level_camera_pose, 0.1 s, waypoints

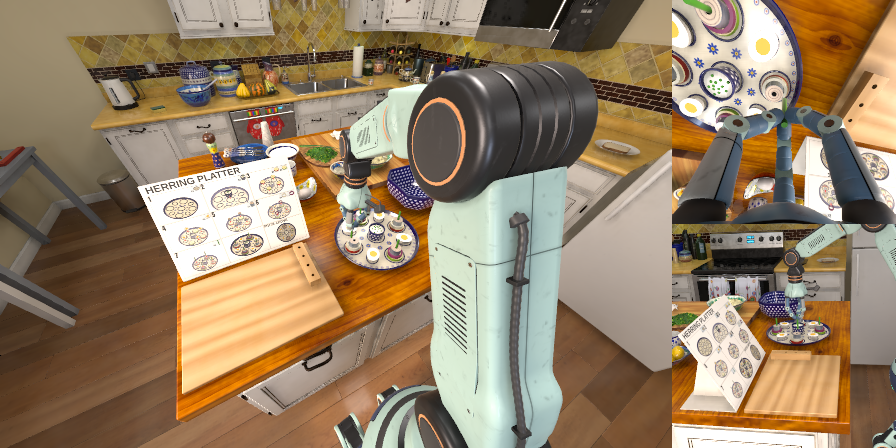R 50 479 495, 0 100 -1, -98 0 -21, 2, tips 0 -9 146, 9 5 146, -7 4 146. Base. Camera 616, 0 70 72, 100 0 0
R513620374500600499402500479002t500500500i500500500m500500500 B500500500

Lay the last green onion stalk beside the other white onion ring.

R515622376501600500402501479000t500507496i491495494m510494494
